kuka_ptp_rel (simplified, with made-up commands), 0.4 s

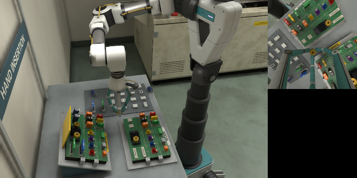R joints 75 30 -87 101 -104 88 -118, 448 -26 117, 0 0 -100, 99 14 0, 20, tips 0 -14 200, 15 9 201, -14 9 201. Torso joints 483. Base. Camera 758 748 892, -35 -71 -61, -89 45 -1

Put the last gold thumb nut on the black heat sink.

PTP_REL {A1 0.10, A2 -6.53, A3 -2.05, A4 -0.58, A5 -0.75, A6 -0.98, A7 -13.85}
GRIP(5.1)
